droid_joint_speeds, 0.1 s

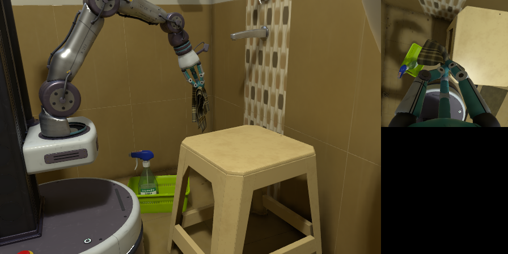R joints -8 24 90 41 114, 519 62 591, 41 5 -91, -25 -95 -17, 0, tips 0 2 120, 7 4 128, -4 2 126. Torso joints 152. Camera 87 -966 785, 34 89 -30, 93 -37 -3

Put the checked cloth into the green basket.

[-0.43, 0.14, 0.45, -0.63, -0.03, 0.46, 0.000, 0.000, 0.000, 0.000, 0.000, 0.000, 0.000, 0.000, 0.000, 0.000]
